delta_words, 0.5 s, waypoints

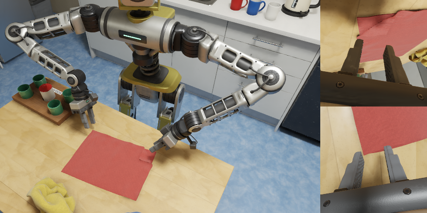R -300 832 689, 16 91 -39, -38 -30 -87, 33. L -13 830 568, -67 74 -1, -37 -34 -86, 33. Base. Camera 1691, 1 72 69, 100 -1 0

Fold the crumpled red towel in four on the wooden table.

R left 9 up 32 away 6 tipaway 2 tipright 1 L right 14 up 27 near 4 tipaway 0 B499500500
